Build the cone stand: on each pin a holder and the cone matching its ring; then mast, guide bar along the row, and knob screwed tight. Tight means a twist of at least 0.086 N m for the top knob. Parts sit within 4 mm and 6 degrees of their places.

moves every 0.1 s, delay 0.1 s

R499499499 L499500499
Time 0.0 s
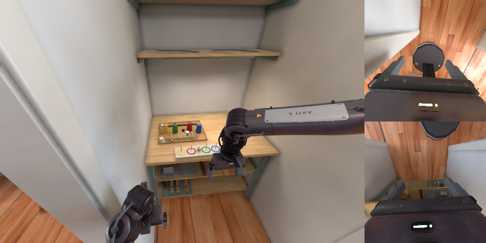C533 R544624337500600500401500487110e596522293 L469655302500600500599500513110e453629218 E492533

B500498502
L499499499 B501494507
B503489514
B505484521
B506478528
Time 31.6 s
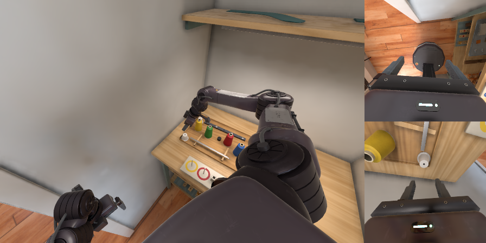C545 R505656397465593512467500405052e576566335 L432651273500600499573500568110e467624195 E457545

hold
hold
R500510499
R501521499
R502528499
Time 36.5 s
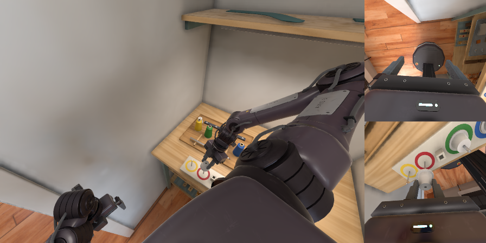C545 R531658332466593484543500410034e596536317 L431651273500600499573500568110e466624196 E457545

R500505498
R500505498
R500505498
R500504499
hold
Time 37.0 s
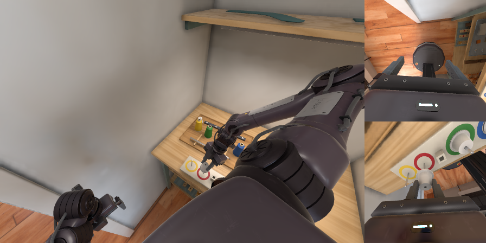C545 R531662332466593484543500410034e596539319 L431651273500600499573500568110e466624196 E457545

hold
R500511498
R500523498
R500530499
R500529500
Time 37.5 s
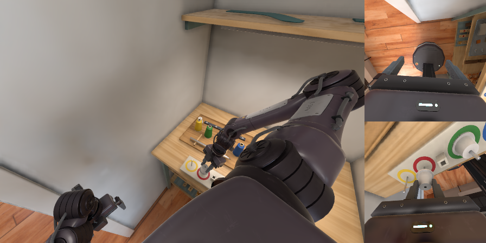C545 R531669332466593484544500410034e595543321 L431651273500600500573500568110e467624196 E457545

R500521499
R500512499501500500518
R500505499
hold
hold
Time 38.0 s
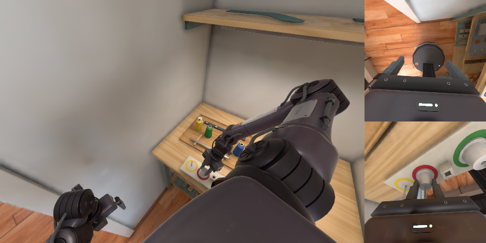C545 R531678332466593484544500410034e592550324 L431650273500600500573500568110e467624196 E457545

hold
hold
hold
hold
R500489498
R500477498
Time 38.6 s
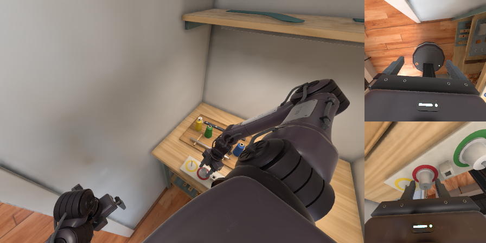C545 R531677332466593484544500410052e592550324 L431650273500600499573500568110e466624196 E457545

R500465499
R500456499
R500451498
R500450498e510470478
R500450499
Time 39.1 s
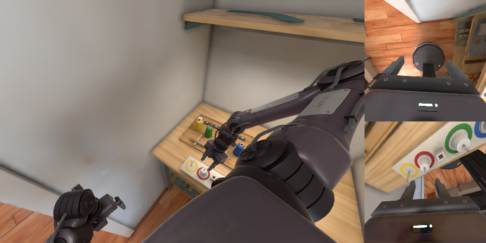C545 R531655332466593484543501410052e596535317 L431651273500600499573500568110e467624196 E457545

R500450499
R500450498
R499450498
R499450499
R500450499
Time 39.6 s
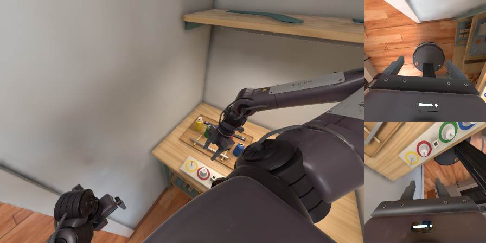C545 R531628332466593485543501410052e600521302 L431651273500600499573500568110e466624196 E457545

R500450499
R500450498
R500452498
R499457499e504502485
R499467499e507510494
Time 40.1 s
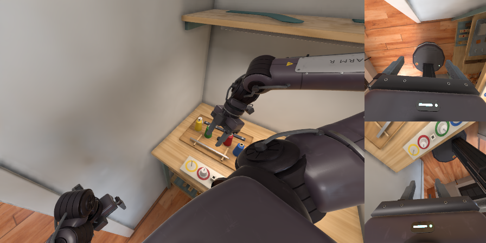C545 R531602332467593485543501410052e601512287 L431651274500600499573500568110e466624196 E457545

R499478499e504507499
R499489500e501502501
R500496499
hold
hold
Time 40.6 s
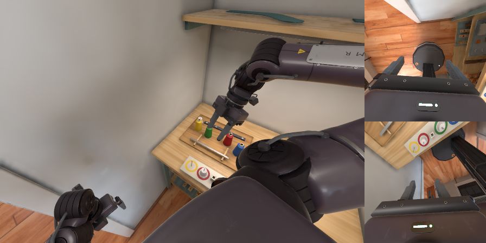C545 R531594332466593484543500410052e603515284 L431651273500600499573500568110e466624196 E457545

hold
R500502499 L500502498
R499507499e500508503 L500507499e500508501
R499512498e500515502 L500513499e500515501
R500516498e500518501 L500517499e499519501
R500520499e499519501 L500521498e499519499
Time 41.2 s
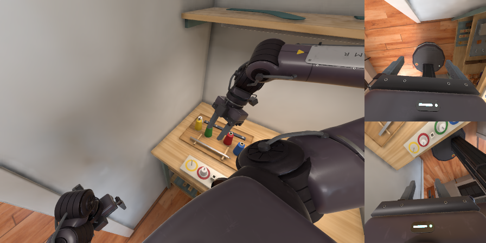C545 R531594332466593484544500410052e603515284 L431651274500600499573500568110e466624196 E457545

R500525498e500521503 L500525498e499520498
R500523498e500520502 L500523499e499520499
R500519499e499519501 L500519499e499520501
R500518499e499520501 L499519499e500520501
R500517498e500520501 L500518499e500520501
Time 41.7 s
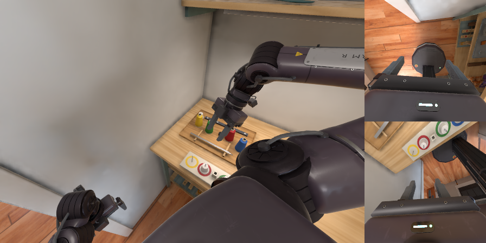C545 R531595332466593484543500410052e603516285 L431653273500600499573500568110e466625196 E457545

R500518498e500519501 L500518499e500520501
R500518498e499519501 L500518499e500520501
R500519498e500520501 L500519499e500520501
R500519498e500520501 L500519499e499520501
R500519499e500520502 L500519498e499520500
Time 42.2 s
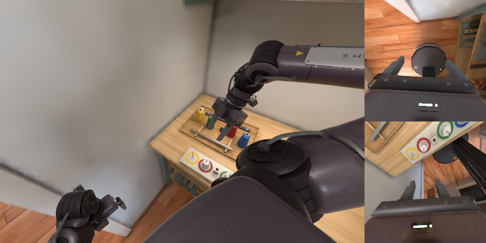C545 R531595332466593484543500410052e603515285 L431653274500600500573500568110e466624196 E457545

R500520499e499520502 L500520498e500520500
R500518498e499519501 L500519499e500520501
R500518498e500519500 L500518499e499520501
R500519499e500520501 L500519499e499520500
R500519499e500520501 L500519499e500520501
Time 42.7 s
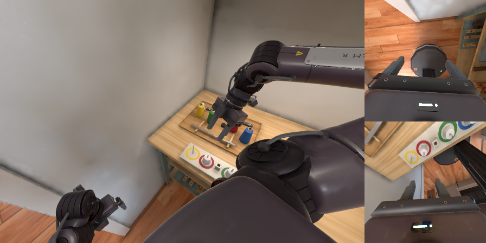C545 R531595332466593484543500410052e603515285 L431652273500600500573500568110e466624196 E457545

R500519498e500520501 L500520499e500520501
R500519498e500520501 L500519499e500520501
R500519498e500520501 L500519498e500520500
R500516499e499519501 L500517498e500520501
R500512499e499518499 L500513499e500520503
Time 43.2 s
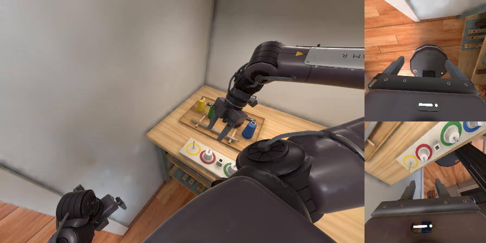C545 R531595332466593484543500410052e603515285 L431652273500600500573500568110e466624196 E457545

R500507499e499512499 L500507499e500513503
L500502499
hold
hold
R500500498
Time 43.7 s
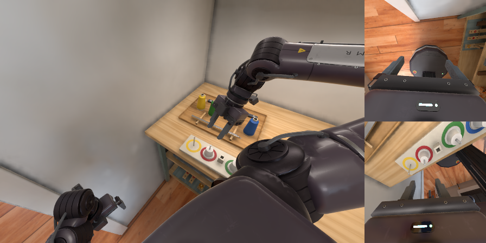C545 R531593332466593484543501410052e603515284 L431650274500600500573500568110e466624197 E457545

hold
B501498500
B504490501
B509476503
B514463504
B517457504
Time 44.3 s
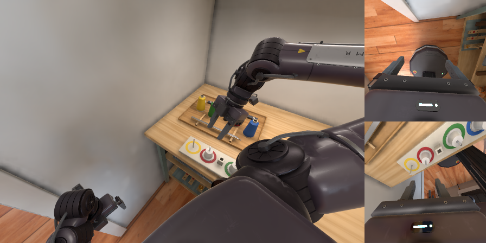C545 R531593333466593485543501410052e604515287 L432651275500600500573500568110e467625199 E457545

B517458504
B514465503
B508478502
hold
hold
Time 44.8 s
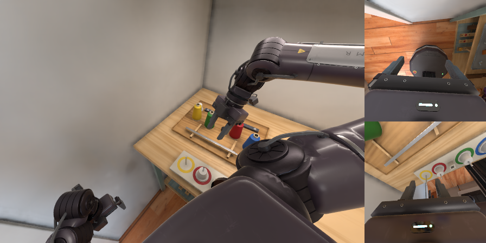C545 R531594331466593483543500410052e602515282 L431651272500600499573501568110e466624194 E457545

hold
hold
hold
hold
hold
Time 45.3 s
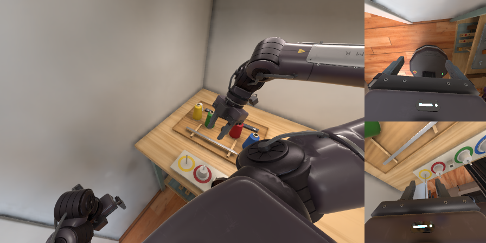C545 R531593332466593484544500410052e603515285 L431651274500600500573500568110e466624197 E457545

hold
hold
hold
R500501512500502500500
R499503526500505500503
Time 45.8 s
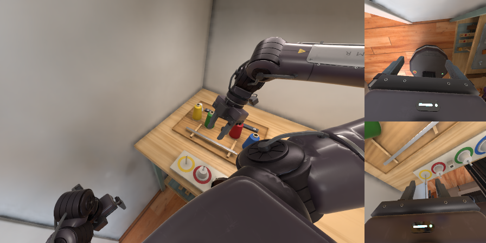C545 R531593332466593484543501410052e603515284 L431651274500600500573500568110e466624197 E457545

R498505539500508499500
R498506548500509499500
R498506553501510499500
R498505554501511499503
R498505553501511500500
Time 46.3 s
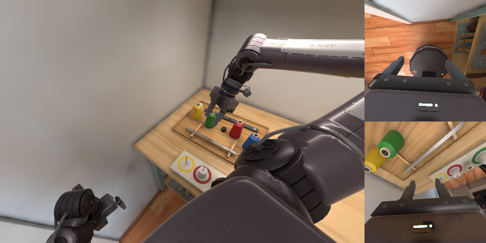C545 R530596355465593489530500405055e599517301 L431651273500600499573500568110e466624196 E457545

R498506553501510500500
R498505554501510500500
R498505552501510500500
R498505547501509500500
R499504542501509500500
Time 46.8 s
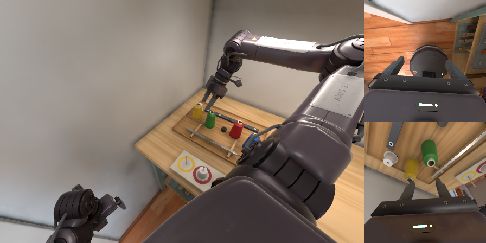C545 R529600384464593496511500401055e590525320 L431651273500600499573500568110e466624196 E457545

R499503541501509501500e469488520
R498502544501508501500
R497502543501508500500
R496503534501506500500
R497501522501504501500
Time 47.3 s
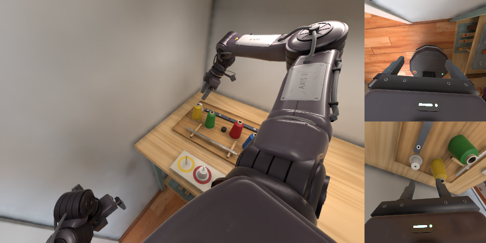C545 R529603409463593502494499400055e573522332 L431651273500600500573500568110e467624196 E457545

R498498509
hold
hold
hold
hold
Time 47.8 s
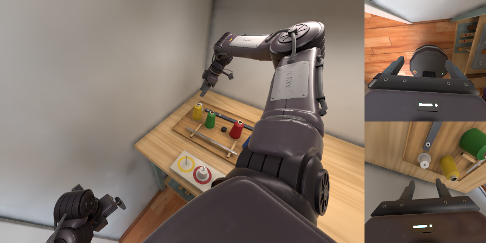C545 R528603415462593503491500400055e568522335 L431651273500600500573500568110e467624196 E457545

R500510498
R500521498
R500528498
R500531498
R499531498
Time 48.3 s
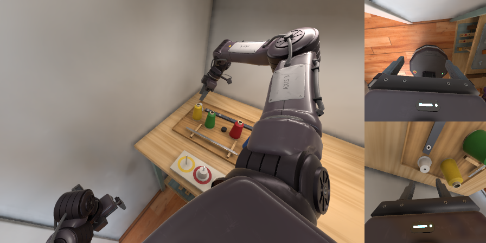C545 R528612415463593503491500400055e568526336 L432651273500600499573500568110e467624196 E457545

R500530498
R500524498
R500516498
R500507499
hold
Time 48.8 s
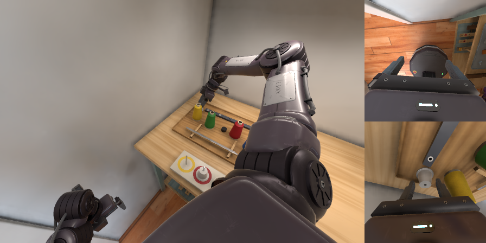C545 R528627415462593503491500400055e568533338 L431651273500600499573500568110e467624196 E457545

hold
R500499498500500500471
hold
hold
hold
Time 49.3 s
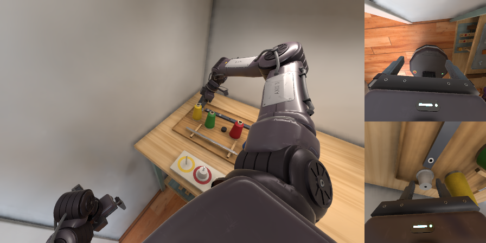C545 R528628415462593503491500400055e568533339 L432651273500600499573500568110e467624196 E457545

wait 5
R500499498500500500490
hold
hold
hold
hold
R500487498
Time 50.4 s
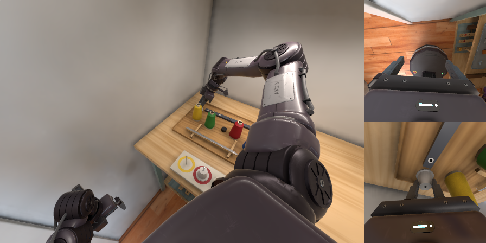C545 R528628415462593503491500400034e568533339 L431651273500600500573500568110e467624196 E457545

R500474498
R500461498
R499453496500499499500
R497450490500496499500
R496453481501492498500
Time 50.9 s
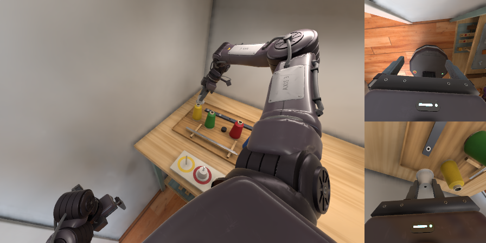C545 R528607413463593503493500400034e569523335 L431651273500600499573500568110e467624196 E457545

R493463468501486497500
R490473457501481496500
R489484450501477495500
R488491447501475495500
R488495446501475496500
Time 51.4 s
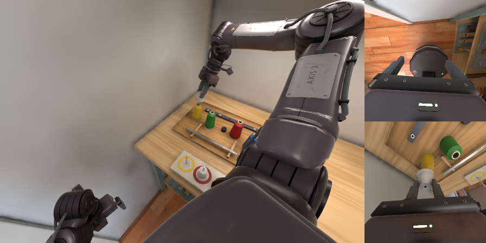C545 R523595394470595495525502403034e573514327 L431651273500600499573500568110e467624196 E457545

R488496446500475497500
R488495446499475498500
R488495447498475499500
R488495447498475499500
R488495447498476499500
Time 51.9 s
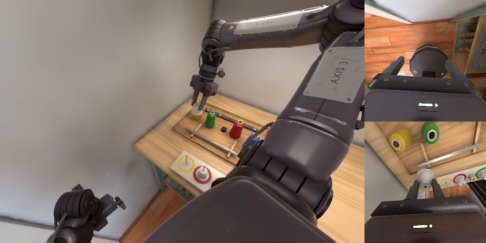C545 R516592366480596482567500425034e577507319 L432651273500600499573500568110e467624196 E457545

R487494447498476500500
R487494446497475501500
R488495446496475502500
R488496448495476502500
R488501449495477503500
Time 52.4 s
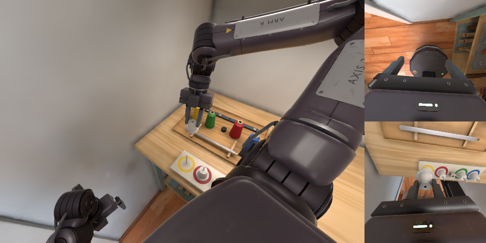C545 R510590337490595470593498464034e578502314 L432651273500600499573500568110e467624196 E457545

R489509453495479503500
R492523468496485502500
R496535484498493501500
R498533494499498501500
R500522498
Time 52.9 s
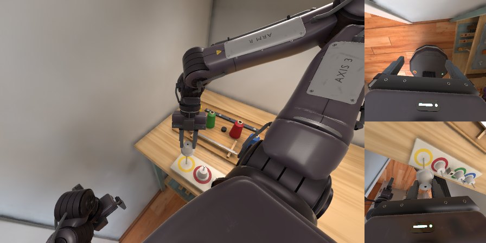C545 R506601320497593462600499491034e575504319 L432651273500600499573500568110e467624196 E457545

R500510499
hold
hold
hold
hold
hold
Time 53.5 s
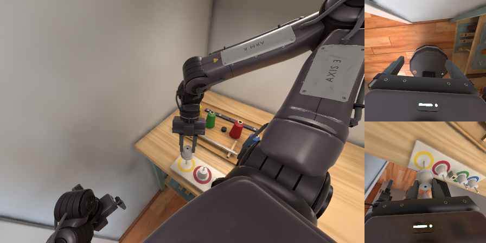C545 R506606320497593462600500491034e574506322 L432651273500600499573500568110e467624196 E457545

hold
R501499499
hold
R500499499
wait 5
R500501498
R499503498
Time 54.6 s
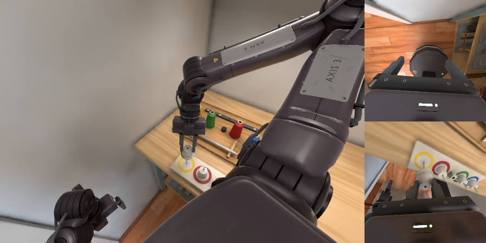C545 R506606320497593462600500491034e574506322 L432651273500600499573500568110e467624196 E457545

R498504498
R498504498
R499504498
R500505498
R501505498
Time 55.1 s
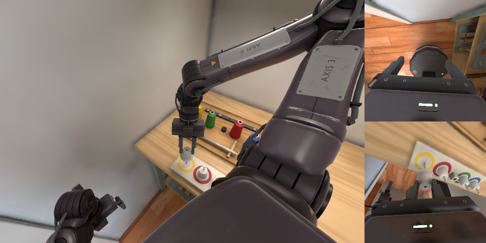C545 R505608320497593462600500491034e573507323 L432651273500600500573500568110e467624196 E457545

hold
R500500499
hold
hold
R500511498
R500524498
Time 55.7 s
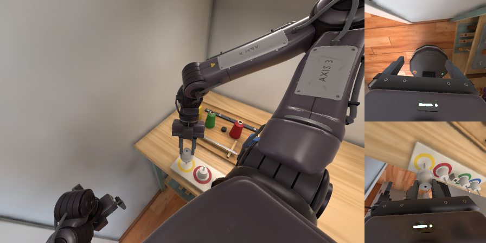C545 R505610320497593462600500491034e572508324 L432651273500600500573500568110e467624196 E457545

R500530499
R500529500
R500521499
R500511498501500500518
R500505498
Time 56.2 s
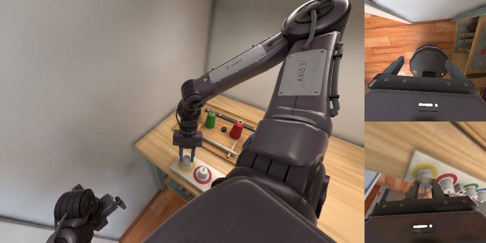C545 R505624320497593462600500491034e567512330 L432651273500600499573500568110e467624196 E457545

R500501499
hold
hold
hold
hold
